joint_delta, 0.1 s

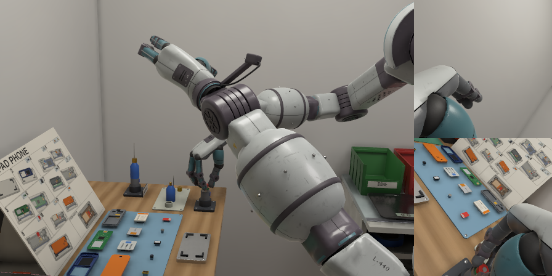R joints 39 57 -37 112 54 -57 9, 631 -280 84, 0 0 -100, 87 50 0, 8, tips 21 43 153, 34 70 155, 9 73 154. L joints 35 40 -11 125 77 -23 51, 633 106 515, 16 -99 0, -89 -14 -43, 119, tips 21 14 152, 30 -130 154, 6 -130 154. Torso joints 530. Base. Camera 423 1155 630, 14 -95 -27, -99 -15 2

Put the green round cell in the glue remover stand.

R500500500501500499501501t500500500i500501500m500501500 L500500500500500500500500 B500500500
